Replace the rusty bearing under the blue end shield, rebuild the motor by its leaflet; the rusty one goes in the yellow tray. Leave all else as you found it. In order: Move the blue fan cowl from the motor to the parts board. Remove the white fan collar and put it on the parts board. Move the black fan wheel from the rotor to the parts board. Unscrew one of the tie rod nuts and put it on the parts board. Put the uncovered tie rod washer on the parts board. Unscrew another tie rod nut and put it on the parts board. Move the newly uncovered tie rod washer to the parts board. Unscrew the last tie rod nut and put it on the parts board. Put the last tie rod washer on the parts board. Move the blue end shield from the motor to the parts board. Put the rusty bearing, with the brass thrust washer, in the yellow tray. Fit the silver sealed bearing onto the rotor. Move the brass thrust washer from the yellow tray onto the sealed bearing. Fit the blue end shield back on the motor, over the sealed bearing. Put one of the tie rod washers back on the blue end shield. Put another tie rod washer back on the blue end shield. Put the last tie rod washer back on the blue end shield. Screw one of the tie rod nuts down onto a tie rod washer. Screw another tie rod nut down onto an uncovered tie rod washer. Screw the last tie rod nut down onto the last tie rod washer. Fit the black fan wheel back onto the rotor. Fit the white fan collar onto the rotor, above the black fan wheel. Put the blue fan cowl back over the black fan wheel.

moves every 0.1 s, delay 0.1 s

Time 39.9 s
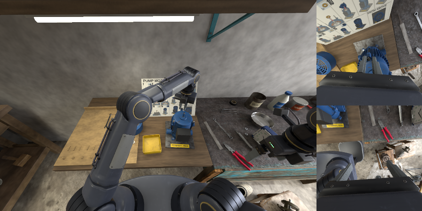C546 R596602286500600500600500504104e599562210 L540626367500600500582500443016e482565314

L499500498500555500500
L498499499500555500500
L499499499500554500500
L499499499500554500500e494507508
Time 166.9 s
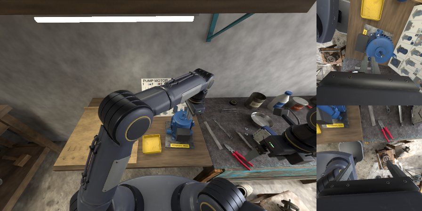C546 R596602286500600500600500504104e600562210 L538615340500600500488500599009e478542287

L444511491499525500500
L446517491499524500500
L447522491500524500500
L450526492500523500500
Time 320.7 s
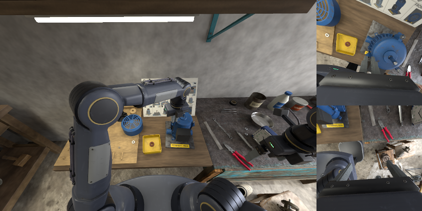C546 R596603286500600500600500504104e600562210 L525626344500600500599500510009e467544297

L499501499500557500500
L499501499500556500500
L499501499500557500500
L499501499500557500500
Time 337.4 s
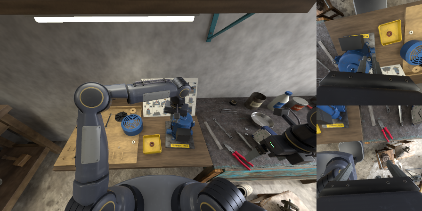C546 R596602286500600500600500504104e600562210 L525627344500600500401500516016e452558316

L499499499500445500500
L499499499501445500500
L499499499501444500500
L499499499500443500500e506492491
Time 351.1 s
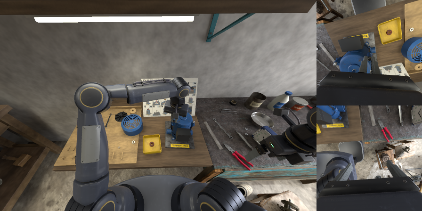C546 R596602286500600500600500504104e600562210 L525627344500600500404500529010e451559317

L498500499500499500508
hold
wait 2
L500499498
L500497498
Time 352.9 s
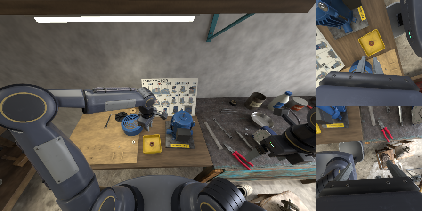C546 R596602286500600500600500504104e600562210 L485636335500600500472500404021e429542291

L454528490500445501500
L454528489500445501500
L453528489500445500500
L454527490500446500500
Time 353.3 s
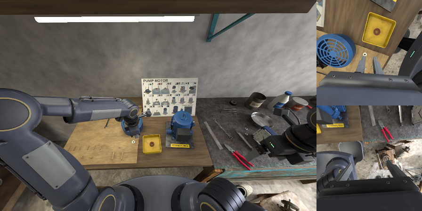C546 R596602286500600500600500504104e600562210 L466648331500600500549500413021e426540284

L454527490500446500500
L454528490500445501500
L459526490500451500500
L467523492500460500500
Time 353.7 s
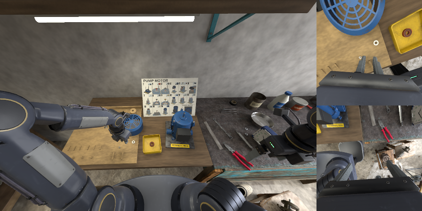C546 R596602286500600500600500504104e600562210 L447660327500600500596500473021e424541284

L479519495500475500500
L490516497500489501500
L497509499500497501500
L500503500
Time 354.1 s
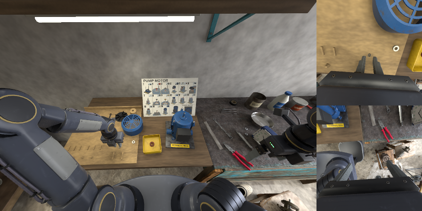C546 R596602286500600500600500504104e600562210 L440668325500600500600500503021e424543287

hold
hold
hold
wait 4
L501508499
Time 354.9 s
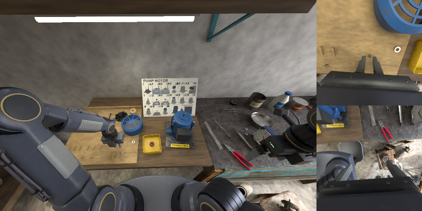C546 R596602286500600500600500504104e600562210 L440668325500600500600500503021e424543288

L501516499
L501516500
L500511500e497507511
L499505500e496504505
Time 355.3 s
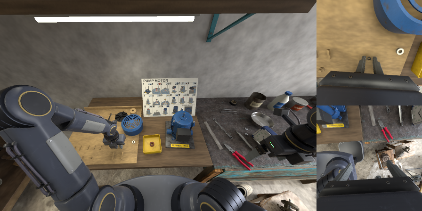C546 R596602286500600500600500504104e600562210 L440674325500600500600500503021e424546293

L499502499e498502501
Le501501500
L499501499500500500495
hold
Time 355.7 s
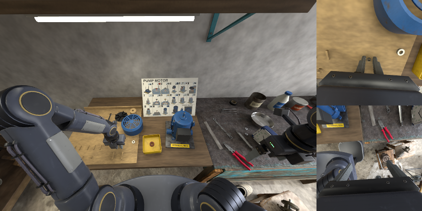C546 R596602286500600500600500504104e600562210 L440674325500600500600500503021e424546293

hold
hold
hold
L500501499500500500495
hold
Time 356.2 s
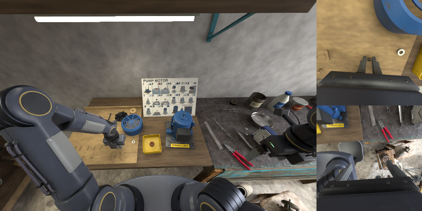C546 R596602286500600500600500504104e600562210 L440674325500600500600500503011e424546293

L500501499500500500497
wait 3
L499501499500500500497
hold
hold
L499491499500500500495
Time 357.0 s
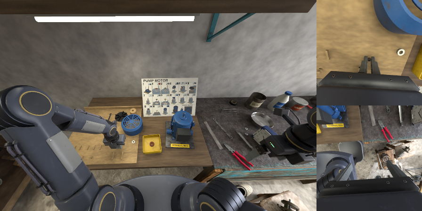C546 R596602286500600500600500504104e600562210 L440674325500600500600500504009e424546293

L502481499500499500500
L515472502500493500500
L530470504500487500500
L540470506500483500500
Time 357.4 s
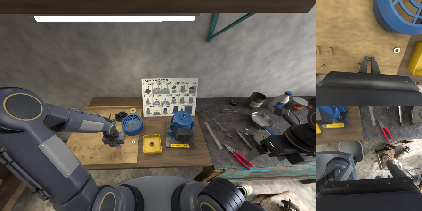C546 R596602286500600500600500504104e601562210 L442668325500600500600500507009e424543288

L544471506500481499500
L545471507500481499500
L545471507500481500500
L545471506500480500500
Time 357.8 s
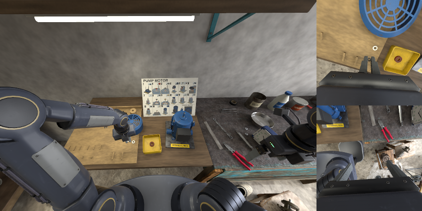C546 R596602286500600500600500504104e600562210 L462654329500600500593500536009e433538284

L545472506500480499500
L545472506500480499500
L545472507500480500500
L545472507500481500500
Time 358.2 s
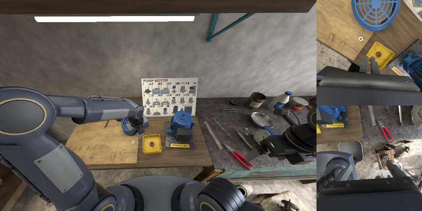C546 R596602286500600500600500504104e600562210 L481642331500600500579500561009e441536284

L545471507500480499500
L544471506500480499500
L545471506500480500500
L545473506500481500500
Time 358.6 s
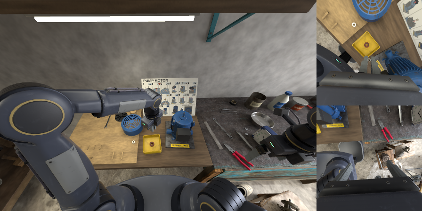C546 R596602286500600500600500504104e600562210 L500630334500600500558500581009e451536286

L545473506500481500500
L545476507500480499500
L547480507500480499500
L549485507500480500500
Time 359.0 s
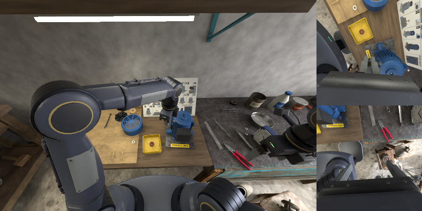C546 R596602286500600500600500504104e600562210 L519619337500600500533500594009e465539288

L552489507501480500500
L553495508501480500500
L551500507501481500500
L543508506500484499500
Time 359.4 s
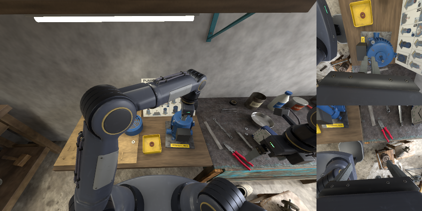C546 R596602286500600500600500504104e600562210 L541616341499600500505500600009e483547292

L531515504500487499500
L516518502
L505516500
L499510500
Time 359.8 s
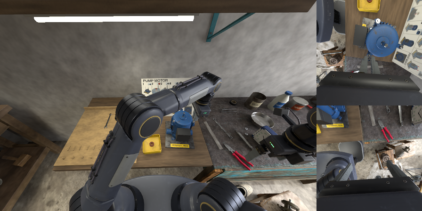C546 R596602286500600500600500504104e600562210 L552621342500600500490500600009e491553294

hold
hold
L499499499
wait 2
L499499499500499500500
hold
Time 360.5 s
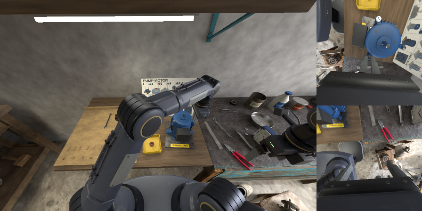C546 R596602286500600500600500504104e600562210 L552623343500600500490500600009e491553295

hold
L498502498e498499503
L498505498
L498507499
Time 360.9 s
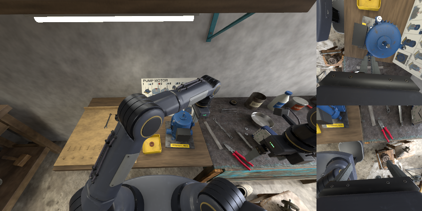C546 R596603286500600500600500504104e600562210 L552624342500600500489500599009e491553295

L499506499
L499503499
hold
hold
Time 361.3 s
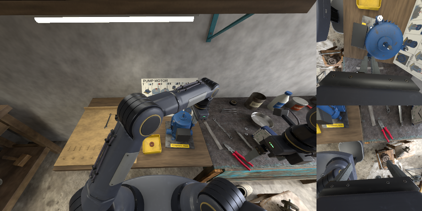C546 R596603286500600500600500504104e600562210 L552626342500600500489500599009e491553295

L499501499500523500500
L499501499500545500500
L499501499500556500500
L499501499500557500500
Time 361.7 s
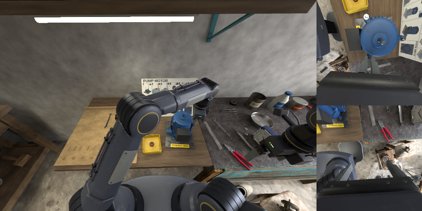C546 R596603286500600500600500504104e600562210 L552626343500600500529500596009e490553297

L499501499500557500500
L499501499500558500500
L499501498499557500500
L499501498499557500500
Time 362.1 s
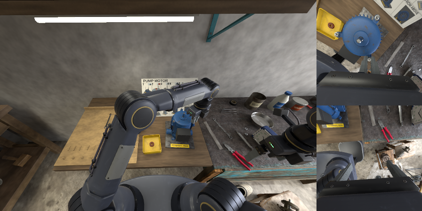C546 R596603286500600500600500504104e600562210 L552626343500600500593500536009e486555302

L499501498499557500500e492507513
L499501498500557500500
L499501498500557500500
L499501498499558500500
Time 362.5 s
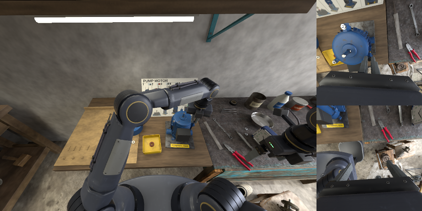C546 R596603286500600500600500504104e600562210 L552626342500600501591500458009e483557306

L499501498499557500500
L499501498499557500500
L498501498500558500500
L498501498500558500500
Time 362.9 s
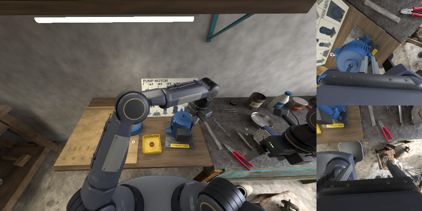C546 R596603286500600500600500504104e600562210 L552626342500600500532500405009e481560310

L498501498500557500500e495510511
L498501498499557500500
L498501499499556500500
L498501499500557500500
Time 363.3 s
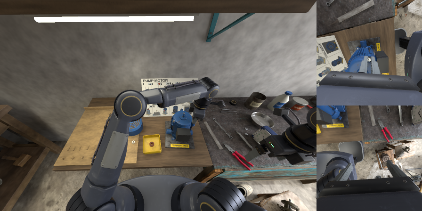C546 R596602286500600500600500504104e600562210 L552626342500600500455500411009e479563314

L498501499500558500500
L498501499500558500500
L499501499500557500500
L499501499500556500500e498511509
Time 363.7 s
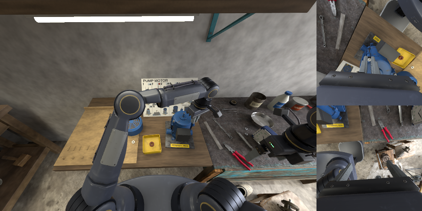C546 R596602286500600500600500504104e600562210 L552626342500600500404500471009e478566317

L499500499500557500500
L499500499500554500500
L499500499500535500500
L499500499500513500500
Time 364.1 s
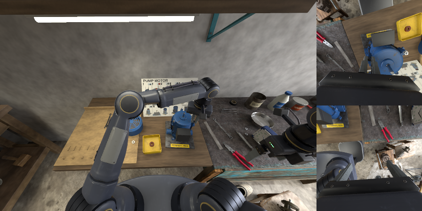C546 R596602286500600500600500504104e600562210 L552626342499600500407499536009e478569319

hold
hold
L499500499500500500510
L499500499500500500507
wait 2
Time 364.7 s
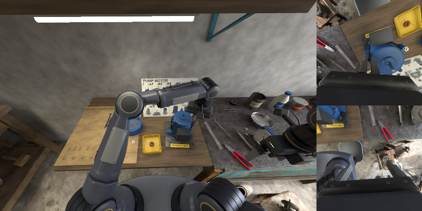C546 R596602286500600500600500504104e600562210 L552626342499600500409500541011e478569319

hold
hold
L498499499500497500500
L498499499500478500500
L499499499500457500500
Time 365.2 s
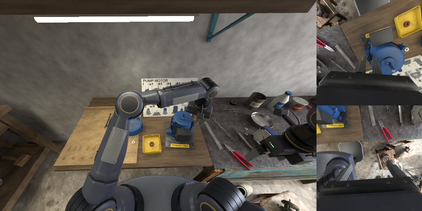C546 R596602286500600500600500504104e600562210 L552626342499600500408499540016e478569319

L500499499501446500500e502494495
L499499499501444500500
L499499498500444500500
L499499498500444500500
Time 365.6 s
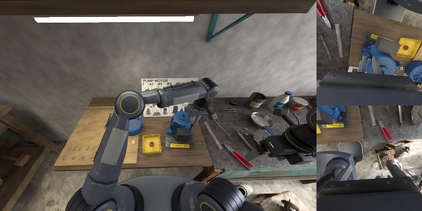C546 R596603286500600500600500504104e600562210 L552627342499600500408499462016e478566316

L499499499500445500500
L499499499500443500500
L499499499500444500500
L499498499500445500500e503494493
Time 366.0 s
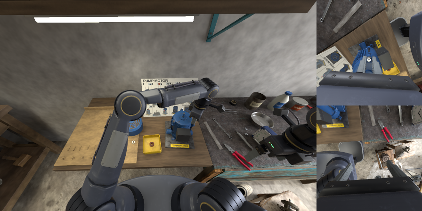C546 R596603286500600500600500504104e600562210 L552627342500600499463499407016e480562313

L499498499500444500500
L499499499500443500500
L499499499500444500500
L499499499500445500500
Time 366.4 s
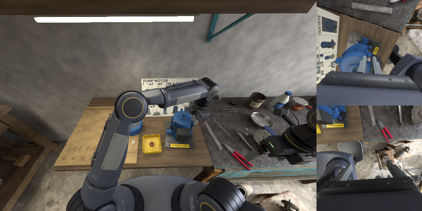C546 R596603286500600500600500504104e600562210 L552626342500600499541499409016e481559309

L499499499500443500500
L499499499500444500500e505496492
L499499499500444500500
L499499499500444500500
